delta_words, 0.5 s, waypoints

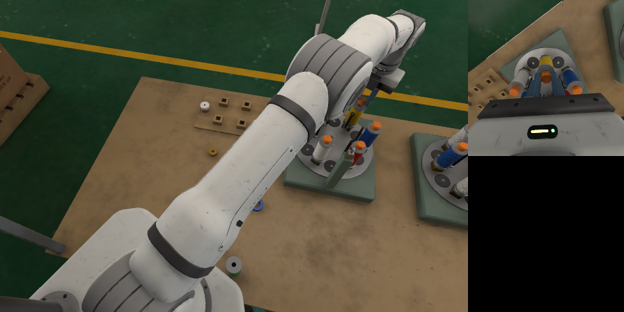R 374 623 560, 0 100 0, 78 0 -63, 20. Base. Camera 1605, -1 86 51, 100 1 0

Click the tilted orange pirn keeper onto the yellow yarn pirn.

R down 19 close 20 B500500500
